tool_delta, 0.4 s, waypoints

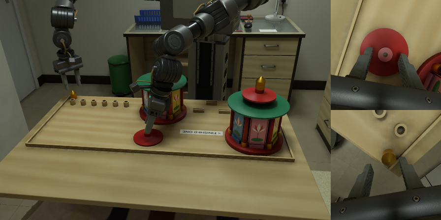R -421 526 1175, 1 100 0, -71 1 -70, 46. L -77 537 849, -34 94 0, -2 0 100, 46. Base. Camera 595, -2 49 87, 100 4 0

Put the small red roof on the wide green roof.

R496506505499499499500 L500500500500500500500 B500500500
